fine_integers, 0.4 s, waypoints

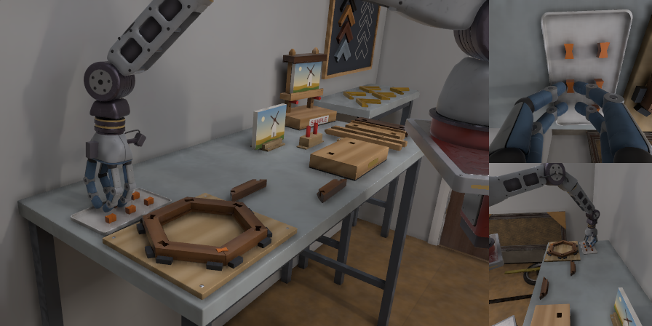R 898 42 844, 4 8 -100, -89 45 0, 11, tips 18 -14 147, 18 13 147, -18 14 147, -18 -12 147. Base. Camera 527 835 1252, 11 -93 -35, -99 -13 5
89834,4234,84429,-16078,26165,713,1085,1842,-1406,14652,1842,1279,14687,-1842,1418,14658,-1842,-1202,14692,0,0,0

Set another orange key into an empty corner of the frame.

89869,4263,84601,-16075,26159,706,0,1842,-1078,14627,1842,901,14627,-1842,562,14615,-1842,-435,14701,0,1,-1
